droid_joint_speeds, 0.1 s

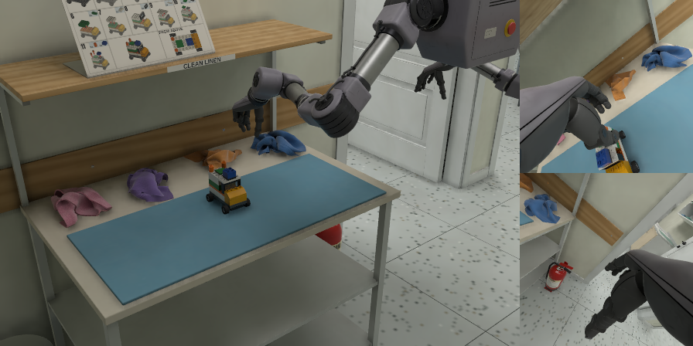R joints -26 19 140 9 -76 15, 330 -310 238, 0 0 -100, 100 0 0, 96, tips 15 -12 123, 26 105 124, 5 106 125, -16 106 122, -40 102 103. L joints -16 52 117 35 -55 24, 437 443 244, 3 -1 -100, -100 3 -3, 42, tips 15 -18 124, 23 -75 125, 5 -75 125, -11 -40 66, -27 -38 59. Torso joints 603. Base. Camera -946 1432 935, 72 -53 -44, -60 -80 -1

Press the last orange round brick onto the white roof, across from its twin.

done
